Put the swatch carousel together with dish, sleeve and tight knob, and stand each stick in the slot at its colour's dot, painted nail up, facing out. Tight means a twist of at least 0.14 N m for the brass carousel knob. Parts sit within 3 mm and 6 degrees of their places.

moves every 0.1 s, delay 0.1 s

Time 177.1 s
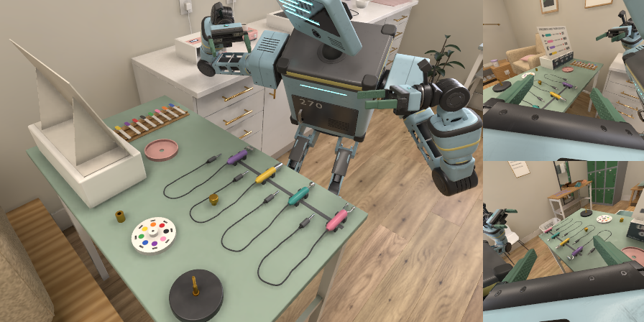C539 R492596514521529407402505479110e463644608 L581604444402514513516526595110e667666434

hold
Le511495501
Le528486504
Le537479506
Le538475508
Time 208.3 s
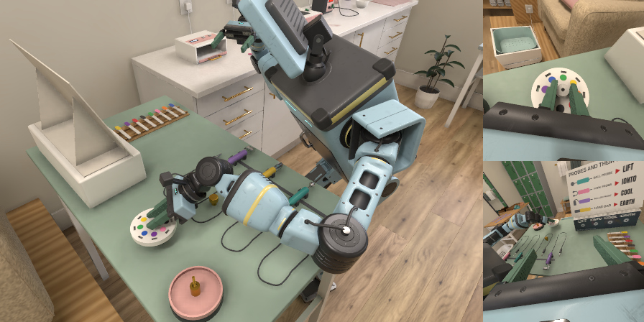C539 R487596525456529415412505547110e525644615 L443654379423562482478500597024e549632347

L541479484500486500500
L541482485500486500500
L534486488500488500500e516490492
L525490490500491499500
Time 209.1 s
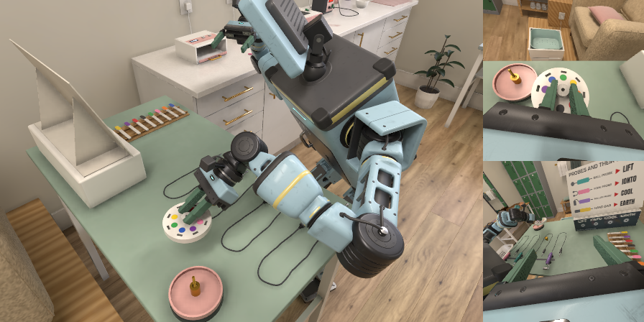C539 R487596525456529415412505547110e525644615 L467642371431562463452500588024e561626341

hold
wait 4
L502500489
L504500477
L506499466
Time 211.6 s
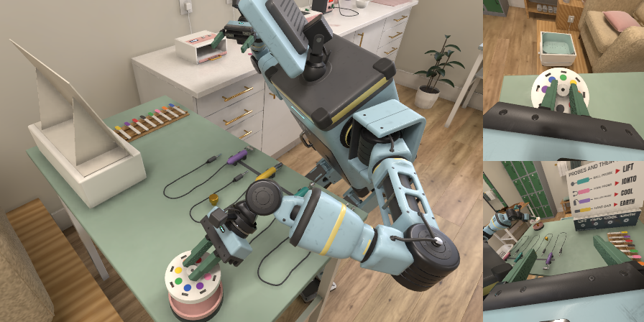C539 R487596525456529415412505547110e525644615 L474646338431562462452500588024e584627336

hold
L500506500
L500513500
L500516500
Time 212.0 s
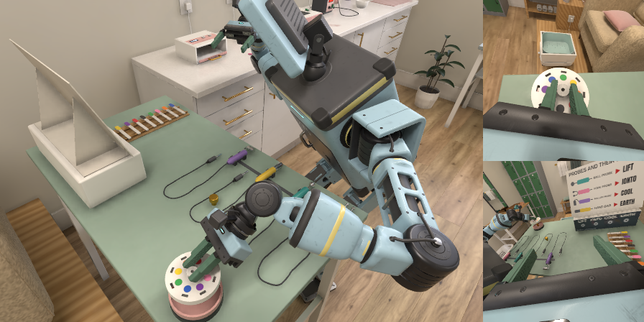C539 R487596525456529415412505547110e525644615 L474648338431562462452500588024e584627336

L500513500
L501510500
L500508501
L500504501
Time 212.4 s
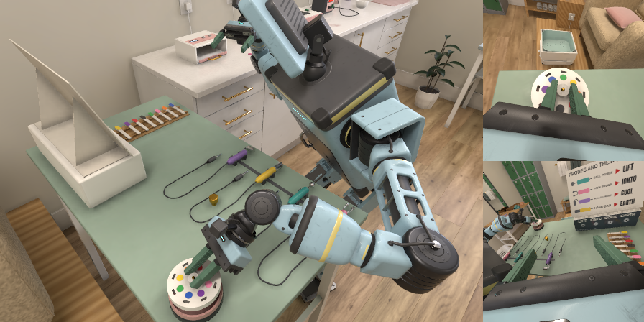C539 R487596525456529415412505547110e525644615 L474654338431562462452500588024e584629336

L500501500
hold
hold
L500500500500499500518
hold
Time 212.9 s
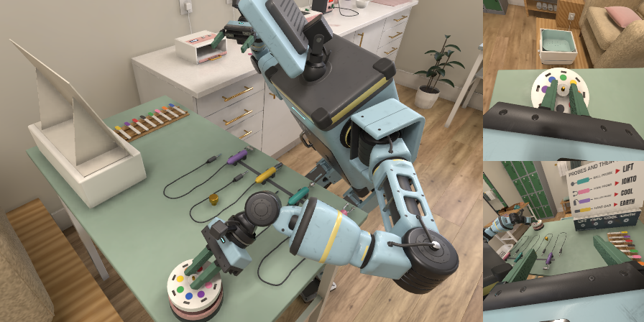C539 R487596525456529415412505547110e525644615 L474654338431562462452500588024e585630336

hold
hold
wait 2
L504490502
L509480505
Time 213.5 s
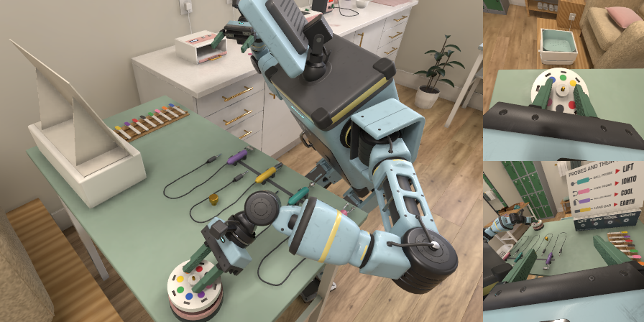C539 R487596525456529415412505547110e525644615 L474654338431562462451500587042e584630336

L515472510500501500500
L518471517500504499511e510486499
L515482529500510499500
L509496542500517499500
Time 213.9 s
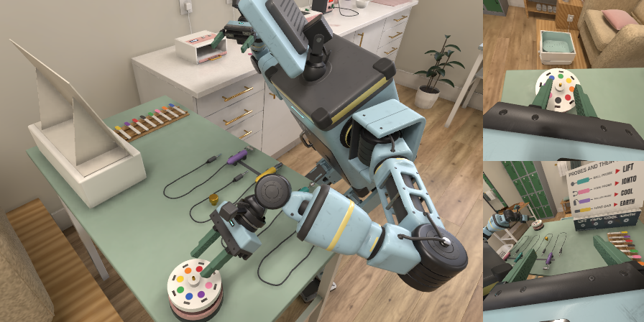C539 R487596525456529415412505547110e525644615 L479644343431562463453500588042e588626336

L504507549500522499500
L502511553500524498500
L502512555500525498500
L502512556500525499500
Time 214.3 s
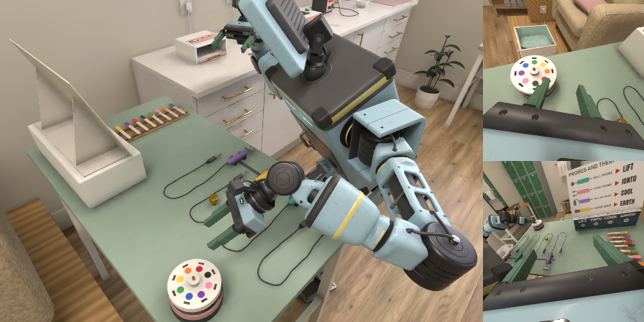C539 R487596525456529415412505547110e525644615 L482645363424563485481501598053e590626336

L503512555500525499500e493500500
L504512554500525499500e489501501
L504511552500524499500e486503501
L504511549500522498500
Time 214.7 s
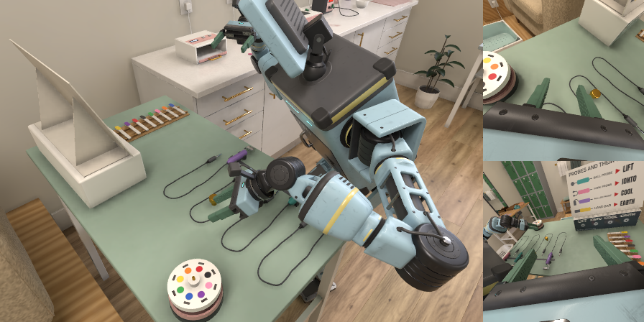C539 R487596525456529415412505547110e525644615 L483650387425565513518501598053e586627336

L503509539500518499500
L503507528501514499500
L502504517501509499500
L501502509500504500500
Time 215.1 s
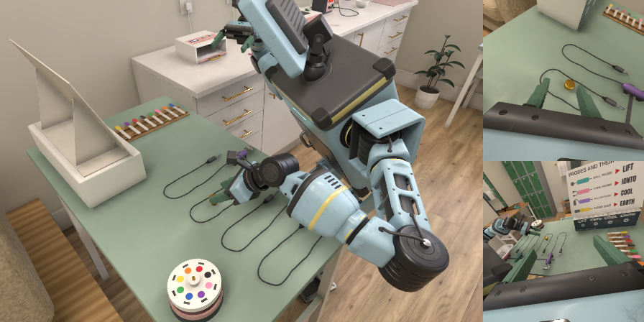C539 R487596525456529415412505547110e525644615 L484654404432566533544500590053e580629337

L500501504
hold
hold
L500500500
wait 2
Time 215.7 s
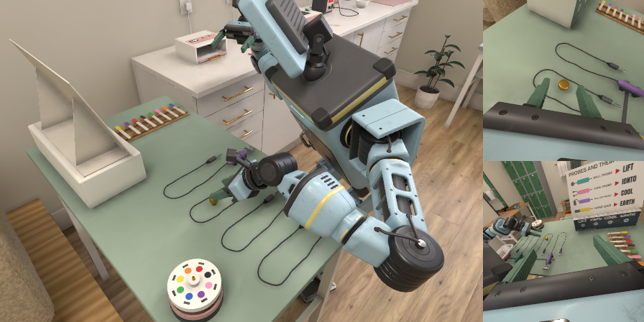C539 R487596525456529415412505547110e525644615 L484654406434566535547500588053e578629337

L497507503
L493514506500501500500
L490520508
L490521509
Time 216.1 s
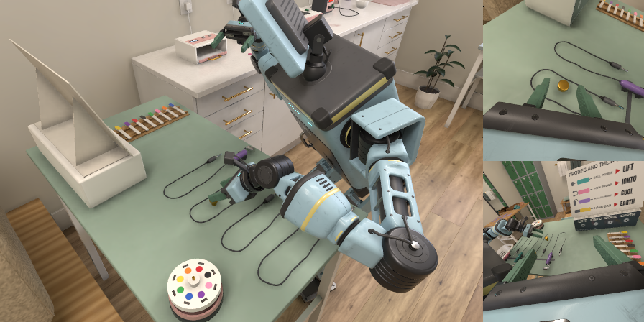C539 R487596525456529415412505547110e525644615 L482658408434566536548500588053e576631337

L492519507
L494515505
L496512503
L497509502
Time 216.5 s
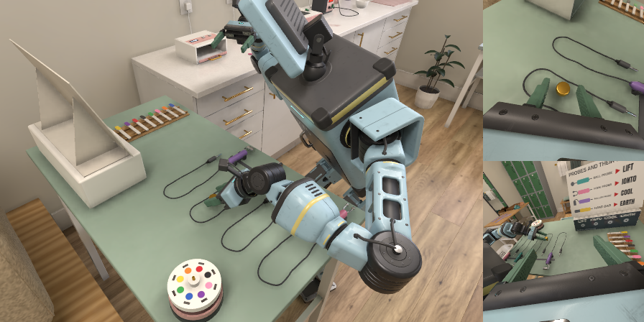C539 R487596525456529415412505547110e525644615 L479666411434566536548500588053e572635339

hold
hold
L500500500
L500500500500500499460
L500500500500500499460
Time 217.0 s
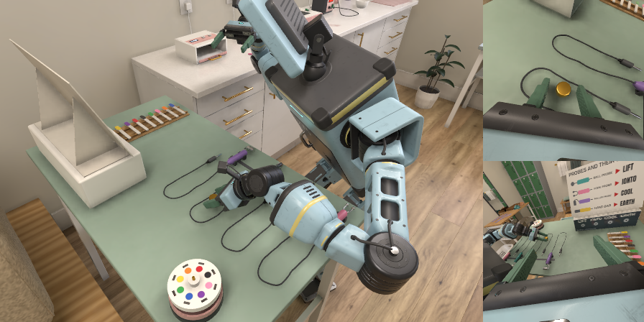C539 R487596525456529415412505547110e525644615 L479668411434566536548500588053e571637339

L500500500500500500460
L500500500500500500467
hold
hold
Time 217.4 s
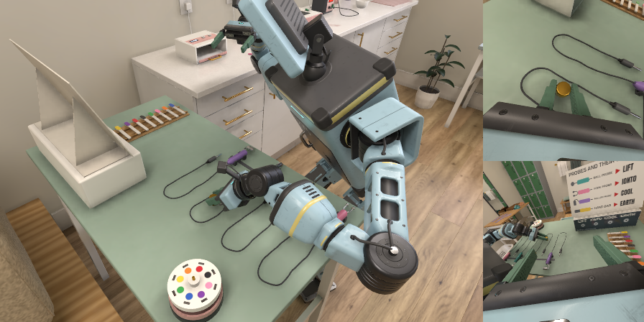C539 R487596525456529415412505547110e525644615 L479668411434566536548500588027e571637339

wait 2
L500490500e499492499
L500479499e499487498
L500470496500498500500e499485498
L499466491500496500500
